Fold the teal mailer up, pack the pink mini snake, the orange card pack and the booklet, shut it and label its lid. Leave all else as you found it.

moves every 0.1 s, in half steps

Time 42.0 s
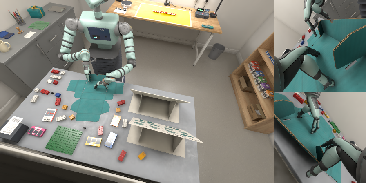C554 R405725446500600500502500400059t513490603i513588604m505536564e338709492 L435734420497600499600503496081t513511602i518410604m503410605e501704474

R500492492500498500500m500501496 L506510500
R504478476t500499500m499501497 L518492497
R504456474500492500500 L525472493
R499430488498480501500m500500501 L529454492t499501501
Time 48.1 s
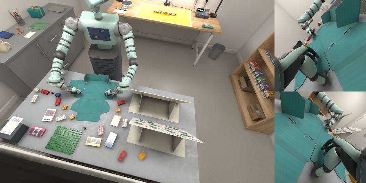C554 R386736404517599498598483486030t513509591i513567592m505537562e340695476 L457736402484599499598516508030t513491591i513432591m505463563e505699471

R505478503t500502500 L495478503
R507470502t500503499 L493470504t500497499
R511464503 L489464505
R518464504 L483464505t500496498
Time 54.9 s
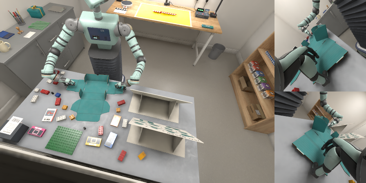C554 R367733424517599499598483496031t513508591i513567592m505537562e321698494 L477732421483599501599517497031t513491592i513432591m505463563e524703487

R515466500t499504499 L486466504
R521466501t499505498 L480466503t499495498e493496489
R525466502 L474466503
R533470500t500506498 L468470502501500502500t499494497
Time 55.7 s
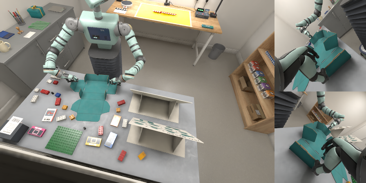C554 R379720424517599499599483497024t512515589i513567592m505537562e323695488 L465720422483599500599517497024t513485589i513432591m505463563e522700482

R539502500t500499500e524514490 L461502500t500502500
R516502500t500497501 L482500501t500503501
R492496500t500496501 L508494500t499504501
R468482502t500495501 L533480500t499504501
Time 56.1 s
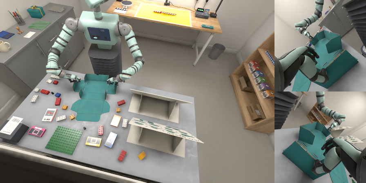C554 R383720424517599499598483497025t513514590i513567592m505537562e325696487 L462720421483599500599517497026t513487590i513432591m505463563e521700481

R450470505 L552470501t499503501
R437472506 L565474502t500502500
R436484507t500499500 L566486501e525486510
R460494504 L542494501t501500500
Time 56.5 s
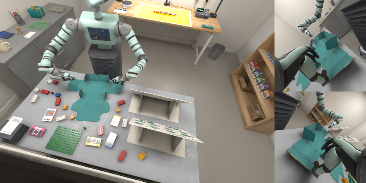C554 R370715424518598499598482497028t513511590i513567592m505537562e318691490 L475715421483598500598517497029t512489590i513432591m505463563e528696483

R486498502
hold
hold
hold
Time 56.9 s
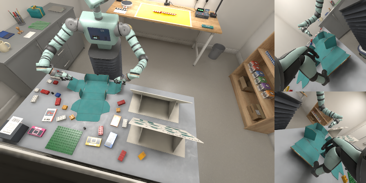C554 R368716424518598499598482497028t513511590i513567592m505537562e317691491 L476715421483598501598517497029t513489591i513432591m505463563e528696483

hold
hold
L499498504
hold
hold
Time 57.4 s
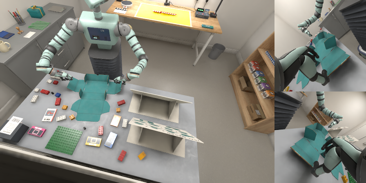C554 R368716424518598499598482497028t513511590i513567592m505537562e317691491 L476715421483598501598517497029t513489591i513432591m505463563e528696483

R497528503 L507528502
R494560502 L509560502
R504568501 L499566502
R521558501 L484558502
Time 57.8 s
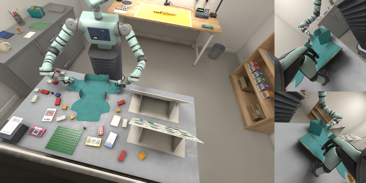C554 R369728424518598500598482497028t513511590i513567592m505537562e320696492 L476728421482598501598518497029t513489591i513432591m505463563e526701486

R535540501 L466540503
R546522500 L453522504
R548512502 L452512504
R546504500 L458504505e469516494
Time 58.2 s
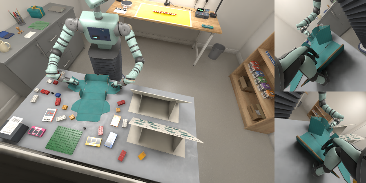C554 R378732424517598499598483497028t512511590i513567592m505537562e325700491 L467732422483599500598517497029t513489590i513432591m505463563e521704486

R544494501 L458494505e475512492
R536470497 L464468497
R532454498 L467450500
R532446502e509488481 L469446506
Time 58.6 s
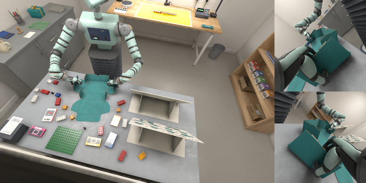C554 R385726423517599499598483497031t513509591i513567592m505537563e327699488 L460726421483599501599517497031t513491591i513432591m505463563e518704483

R538450504t500502500 L462450506t499497499
R547458504 L454458506m500500499
R552470503t500506499 L448470505t499495499
R548482502t500508498 L455484503t500494499
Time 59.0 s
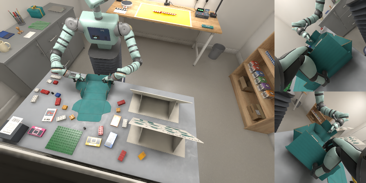C554 R394718424516599499599484497031t513508591i513567592m505538564e330696484 L450717422484599500599516497030t513490591i513432591m505463563e516701478

R500502500t500508498m501499497 L504502499m500501499
R449512503m501499498 L553510498t500497499
R429490506t499503499m500499499 L575494501m500501499e536494518
R431460506 L571464502t499500500
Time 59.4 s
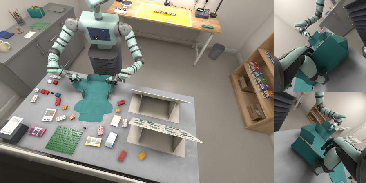C554 R384717424518598499598482497025t513514590i513567592m506536562e326695486 L461717422483598500598517497026t513486590i513432591m505463562e520700480

R453430502t500498500m500500501 L546430500t500501500m500500501
R478418502t500497501 L521416501t500502501m500500501
R492444502t500497501 L509444502
hold
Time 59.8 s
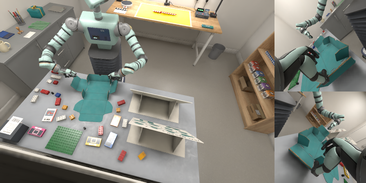C554 R379704424518598499598482497027t513512590i513567592m506537562e320687485 L466704422483599500598517497027t513488591i513432591m505464562e526692478

Rt500499500 L501496502t500501500
hold
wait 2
Lt500501501i500498501m500500501
Lt501508507i500489504m499496510
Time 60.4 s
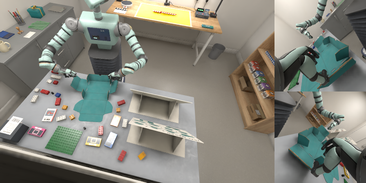C554 R379704424518598499598482497028t513511590i513567592m506537562e320687485 L466704422483598501598517497029t513489591i513432592m505464563e526692478

Lt501520510i501473504m498478529
Lt501531505i504466499m498445532
Lt499535492i505470494m499433518
Lm500449502
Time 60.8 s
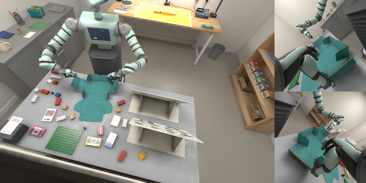C554 R379704424518598499598482497028t513511590i513567592m506537562e320687485 L466704422483598501598517497081t514518599i516397593m503417599e526692478

hold
Lm500489495
Lt500502497
Rt500499501i500501501
